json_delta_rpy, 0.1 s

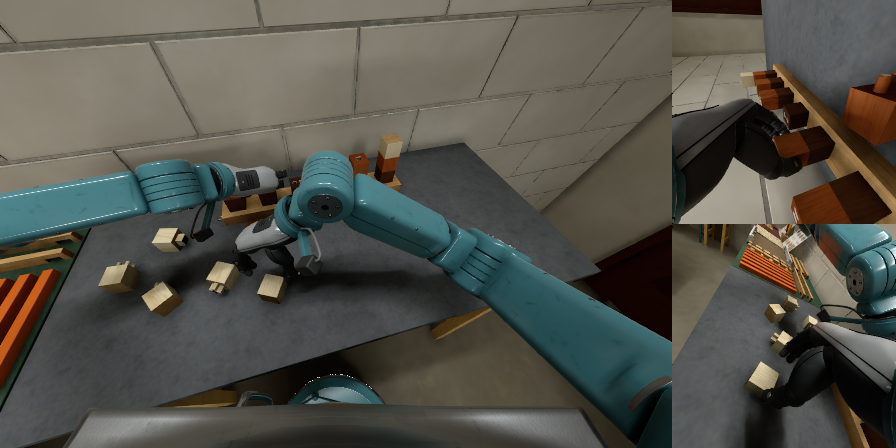R 346 124 78, -16 4 -99, 22 98 1, 58, tips 15 10 124, 21 83 125, 4 84 125. L 564 168 98, 73 19 -66, -26 96 -1, 34, tips 15 -21 124, 21 -70 125, 4 -71 125. Base. Camera 165 0 460, 61 0 -79, 0 -100 0

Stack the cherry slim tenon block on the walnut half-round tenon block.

{"right": {"position": {"x": -0.6, "y": 0.0, "z": -3.9}, "rotation": {"roll": 0.0, "pitch": 0.0, "yaw": 0.3}, "grip": 0.60, "thumb": {"thumb_x": 0.0, "thumb_y": 2.1, "thumb_z": 0.0}, "index": {"index_x": -0.5, "index_y": -2.1, "index_z": 0.0}, "middle": {"middle_x": 0.0, "middle_y": -1.3, "middle_z": 0.0}}, "left": {"grip": 0.20, "thumb": {"thumb_x": -0.1, "thumb_y": 3.0, "thumb_z": 1.0}, "index": {"index_x": -0.4, "index_y": -1.5, "index_z": 0.3}, "middle": {"middle_x": 0.2, "middle_y": -1.2, "middle_z": -0.3}}}
